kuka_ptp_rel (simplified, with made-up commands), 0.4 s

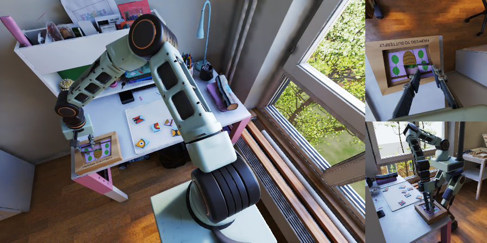R joints 0 63 55 97 -63 39 -107, 454 397 71, 5 28 -96, -15 95 27, 36. Torso joints 284. Base. Head -22 55. Camera -13 108 728, 53 -21 -82, -37 -93 0

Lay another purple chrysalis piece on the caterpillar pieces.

PTP_REL {A1 -0.33, A2 0.36, A3 -0.59, A4 0.01, A5 -0.46, A6 -0.59, A7 0.36}
GRIP(32.8)
